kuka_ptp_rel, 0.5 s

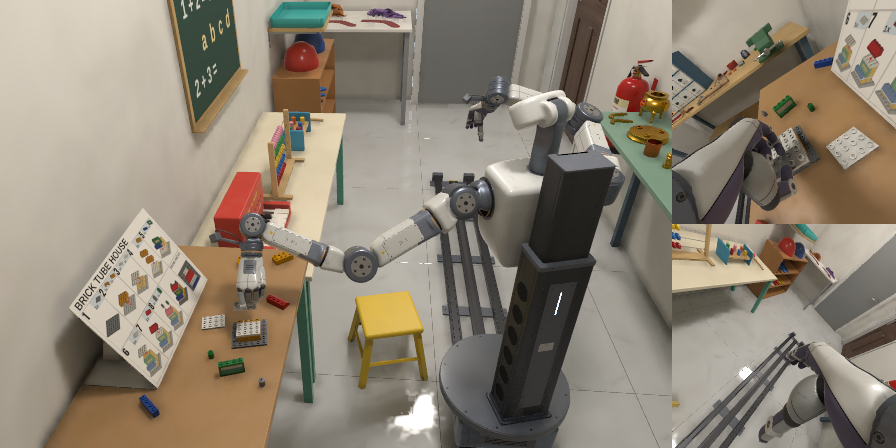R joints 100 22 -74 98 -114 99 -109, 563 -26 234, 0 0 -100, 100 0 0, 96, tips 15 -12 123, 21 106 124, 4 106 125, -13 107 122, -28 104 102. L joints -26 61 86 59 -14 -112 83, -33 862 62, -7 9 -99, 99 -10 -8, 8, tips 18 -30 107, 18 -62 108, 6 -44 64, -10 -42 57, -22 -42 52. Torso joints 499. Base. Camera -1167 780 1076, 82 -13 -56, -17 -99 -2

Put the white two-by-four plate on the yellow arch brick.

R: PTP_REL {A1 -0.06, A2 0.10, A3 -0.01, A4 0.21, A5 -0.04, A6 -0.01, A7 0.11}
L: PTP_REL {A1 -1.13, A2 -2.63, A3 0.98, A4 0.25, A5 0.54, A6 1.81, A7 1.28}
L: GRIP(6.7)
L: SET_thumb({thumb_x -0.4, thumb_y 1.4, thumb_z 0.7})
L: SET_index({index_x -0.8, index_y -1.7, index_z 1.0})
L: SET_middle({middle_x 0.0, middle_y 0.5, middle_z 3.4})
L: SET_ring({ring_x 0.2, ring_y 0.8, ring_z 2.4})
L: SET_little({little_x 0.3, little_y 1.0, little_z 2.3})
SET_torso({t1 0.8})
